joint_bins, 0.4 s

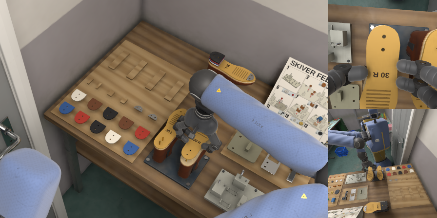R joints 140 50 -128 125 -76 26 84, 607 -317 174, 0 0 -100, 28 96 0, 44, tips 0 -34 159, 15 31 161, -15 33 161. Torso joints 501. Base. Camera -167 -329 1384, 58 10 -81, 28 -96 8

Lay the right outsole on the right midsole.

129 129 128 129 127 128 128 49 128 129 127 128 127 127 128 128 129 128 128 128 128
